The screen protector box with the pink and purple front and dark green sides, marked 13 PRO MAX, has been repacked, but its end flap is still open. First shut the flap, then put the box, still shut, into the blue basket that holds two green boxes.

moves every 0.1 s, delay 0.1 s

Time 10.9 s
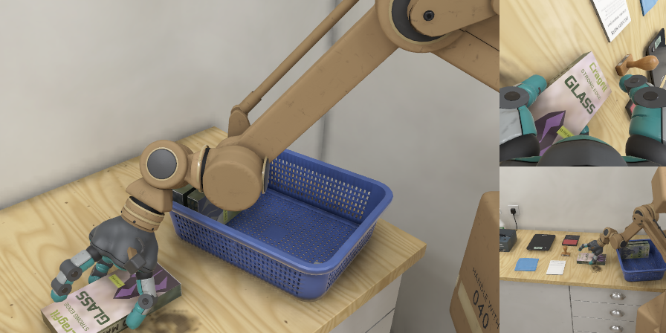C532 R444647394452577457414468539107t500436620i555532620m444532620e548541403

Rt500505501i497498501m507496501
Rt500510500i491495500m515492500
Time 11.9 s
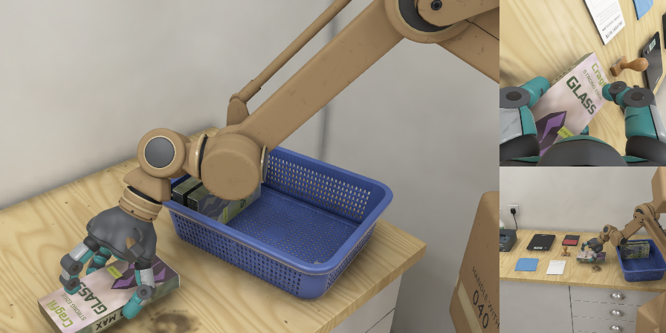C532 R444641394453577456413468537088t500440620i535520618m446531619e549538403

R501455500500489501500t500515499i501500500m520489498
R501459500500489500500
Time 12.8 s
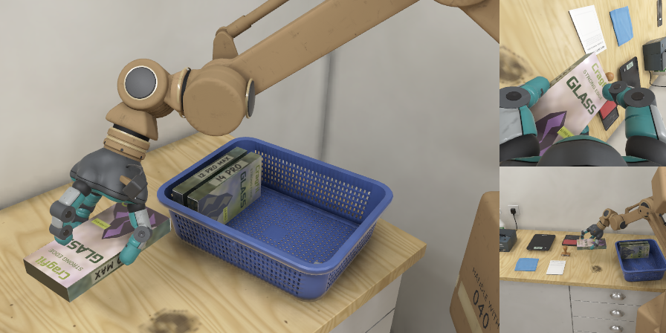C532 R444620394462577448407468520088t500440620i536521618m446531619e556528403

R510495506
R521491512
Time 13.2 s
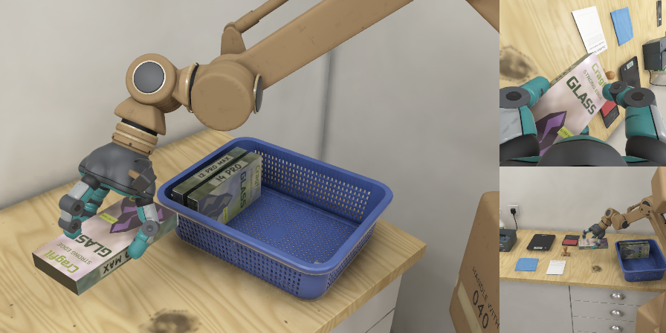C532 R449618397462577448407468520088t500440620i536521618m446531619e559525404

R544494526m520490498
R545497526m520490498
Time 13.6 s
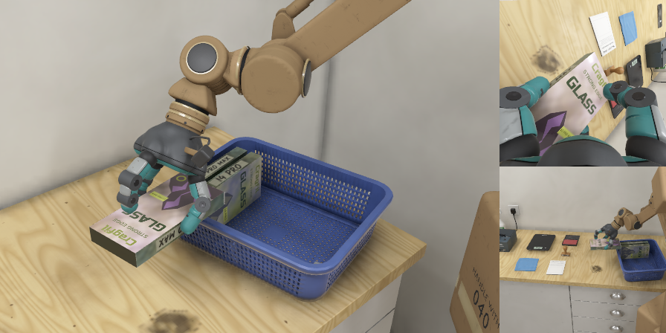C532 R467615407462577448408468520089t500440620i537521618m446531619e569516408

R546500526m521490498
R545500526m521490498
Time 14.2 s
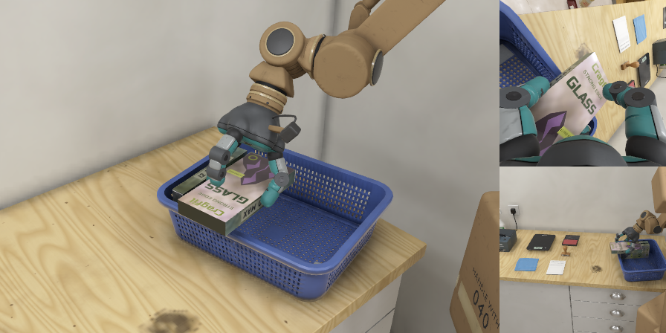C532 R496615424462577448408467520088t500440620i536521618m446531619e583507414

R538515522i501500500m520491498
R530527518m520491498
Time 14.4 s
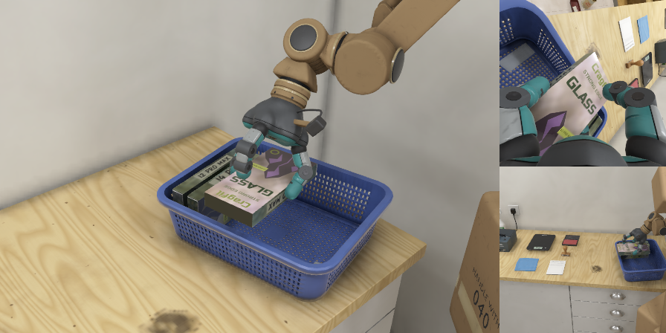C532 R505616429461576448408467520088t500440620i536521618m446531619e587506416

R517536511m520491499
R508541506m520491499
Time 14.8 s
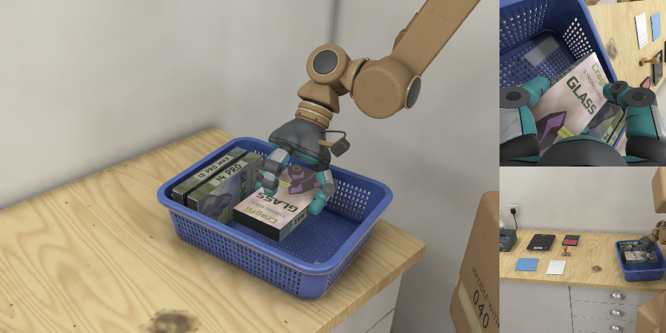C532 R514630434461576448408467520089t500440620i536521618m446531619e582512425

R500529500m521491498
R500521500m521491498
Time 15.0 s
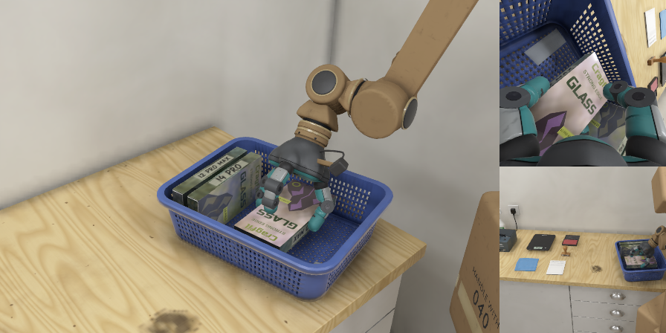C532 R514639434462576448408467520089t500440620i536521618m446531619e577518429

R500514500m521491498
R500511500m521491498
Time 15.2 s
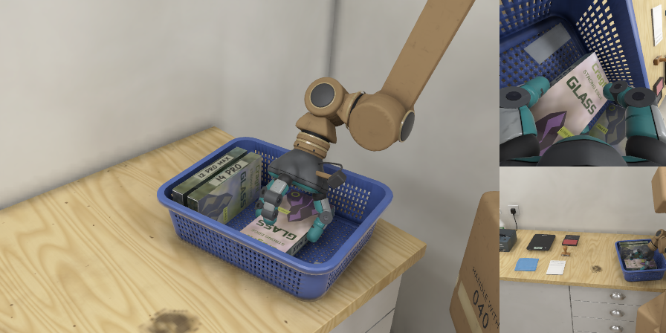C532 R514644434462577448408468520089t500440620i536521618m446531619e575522431

Rm521491498
Rm521491498
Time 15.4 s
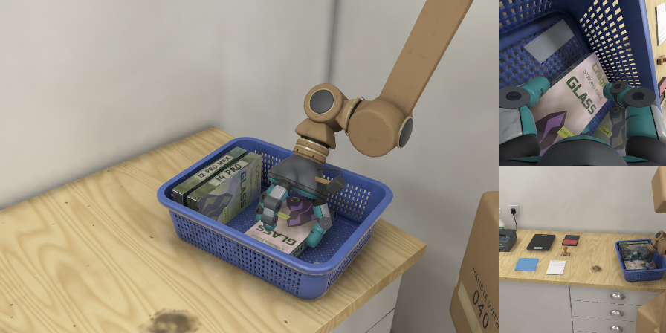C532 R514646434462577448408468520089t500440620i536521618m446531619e573524432

R501499500m521491498
Rm521491498
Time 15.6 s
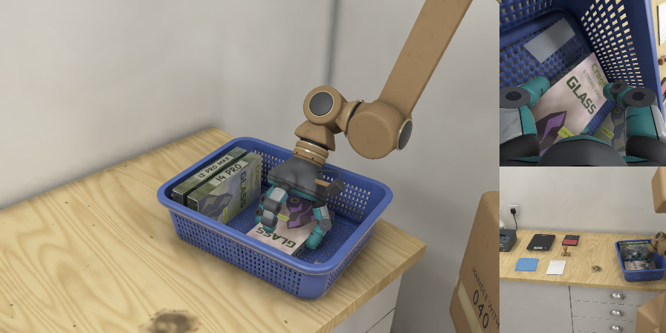C532 R514647434462577448407468520089t500440620i536521618m446531619e573524432

Rm521491498
Rm521491498
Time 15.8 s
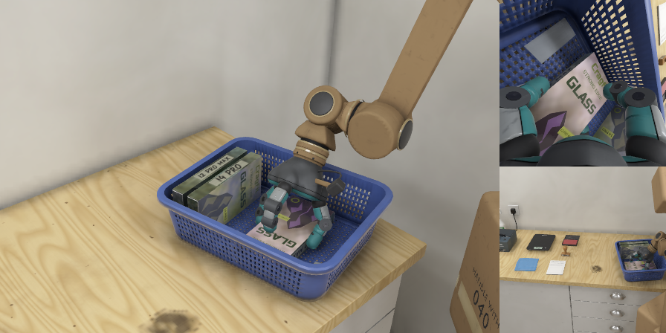C532 R514647434462577448407468520089t500440620i536521618m446531619e573524432

R500500500t500511499m516493499
Rt500504500m505498500
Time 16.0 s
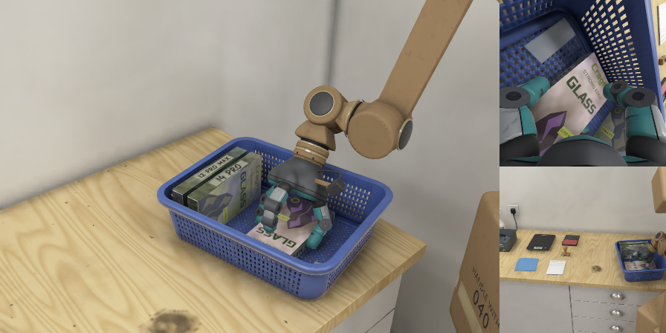C532 R514647434462577448407468520089t500440620i536521618m446531619e573524432

Rt500499500m500500501
Ri501501500m499500500
hold
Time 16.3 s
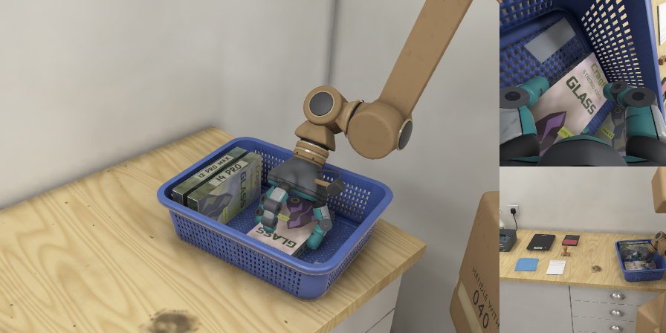C532 R514647434462577448407468520092t500438619i536521618m444532619e573524432

Rt500499500i502501500m501500500
Rt500498500i503502500m499501500
Rt500494500i508505500m495503500
Rt500490500i514508501m491505500
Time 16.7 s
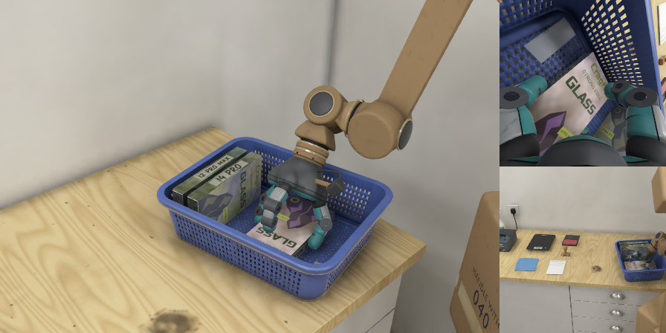C532 R514647434462577448407468520096t500436619i539522618m443533619e573524432

Rt500487500i519511501m489506500
Rt500492500i519511501m493504500
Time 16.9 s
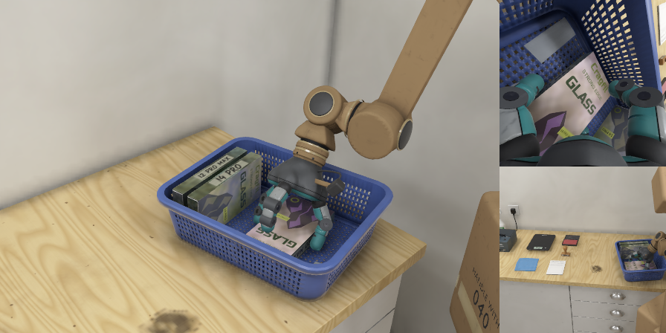C532 R514647434462577448407468520114t500428620i549528620m436537619e573524432

Rt500498500i514508500m497502500
R500498500t500501500i509505499
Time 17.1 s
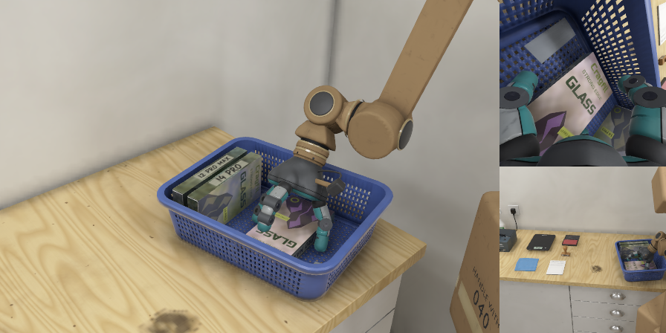C532 R514647434462577449407468520126t500424619i559534620m433539620e573524432

R500487500t500498500i507504499m496502499
R500474500t500498500m497502500
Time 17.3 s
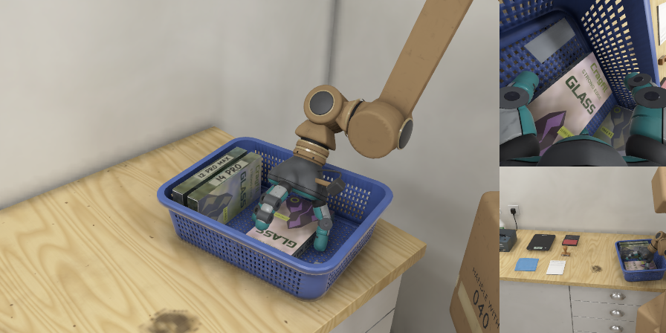C532 R514646434462577448407468520128t500425620i562536620m433539620e573524432

R502464501m499501500
R503458503t500499500i503502500
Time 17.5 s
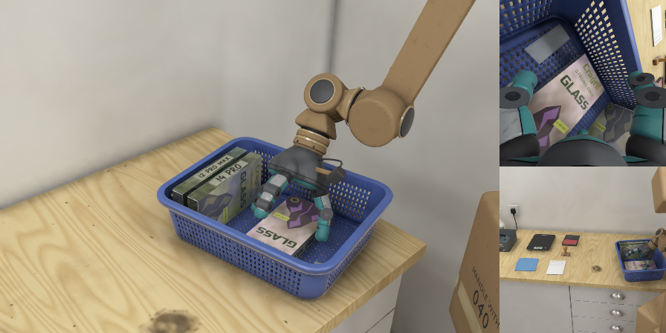C532 R514639434462577448407468520133t500423619i565538619m430541619e576520429

R507455508t500496500i504503500m501500500
R510453513
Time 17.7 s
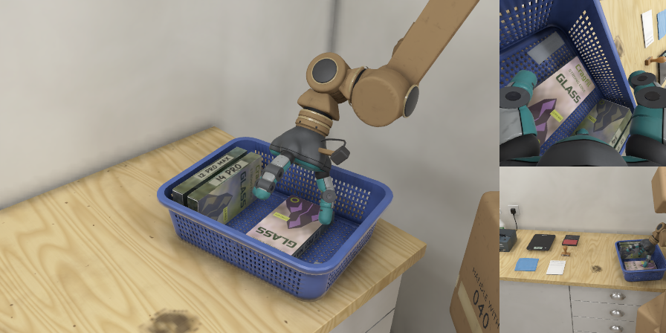C532 R515630435463577448407468520133t500423619i567539619m431540620e581514426

R513454517
R513459519
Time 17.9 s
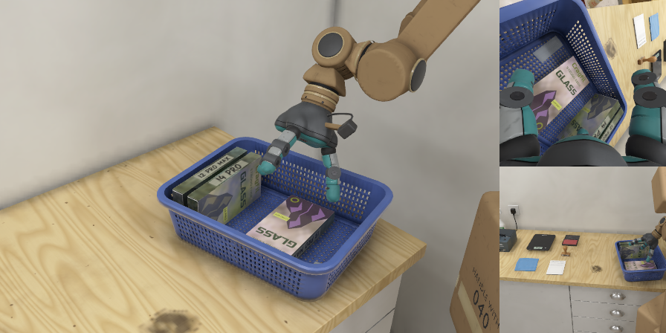C532 R518617440463577449407468520133t500419619i570540619m431540619e592505420

R510469515
R507480510
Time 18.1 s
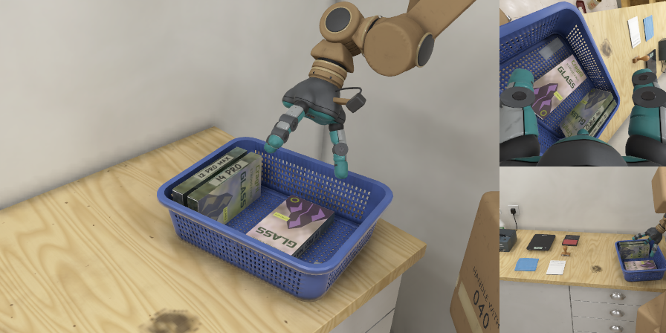C532 R521610443462577448407468520133t500419619i570540619m431540619e597502418

R503490504
R501497501
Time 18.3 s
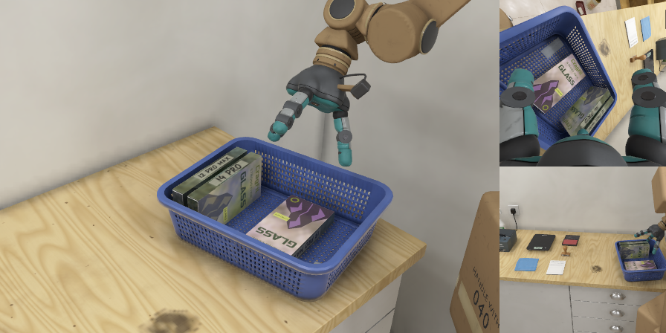C532 R522608444462577448407468520133t500419619i570540619m431540619e598501417

hold
hold
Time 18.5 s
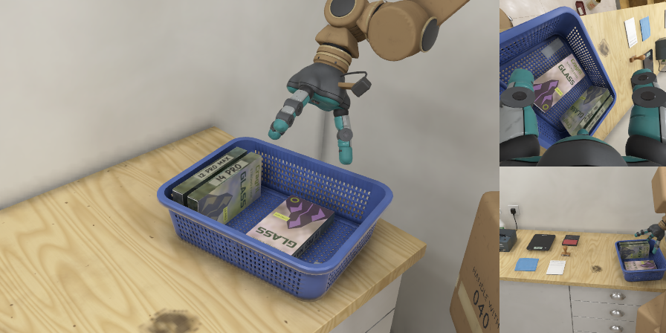C532 R521608444462577448407468520133t500419619i570540619m431540619e598501417

hold
hold
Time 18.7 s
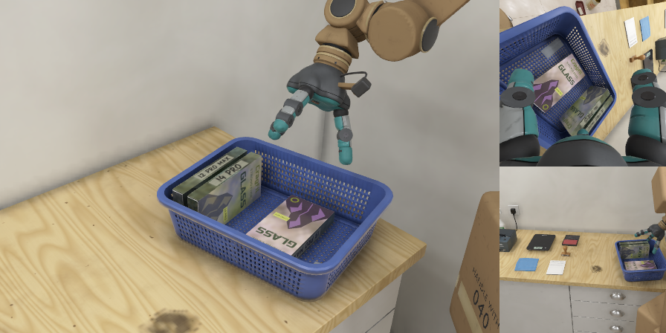C532 R522608444462577448407468520133t500419619i570540619m431540619e598501417

hold
hold
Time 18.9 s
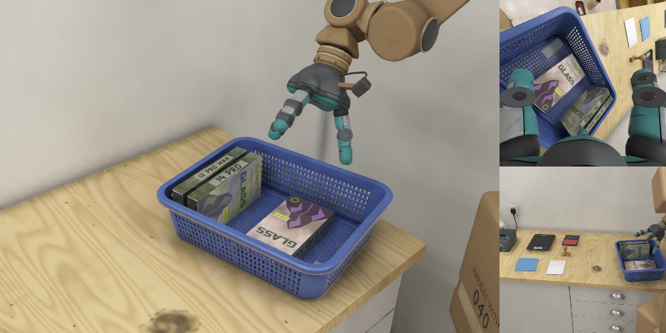C532 R522608444462577448407468520133t500419619i570540619m431540619e598501417

hold
hold
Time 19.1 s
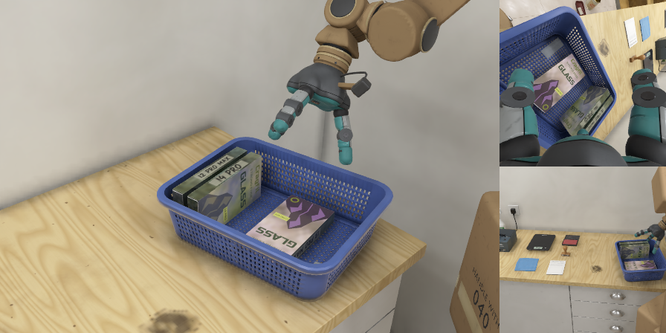C532 R522608444462577448407468520133t500419619i570540619m431540619e598501417

hold
hold
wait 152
done
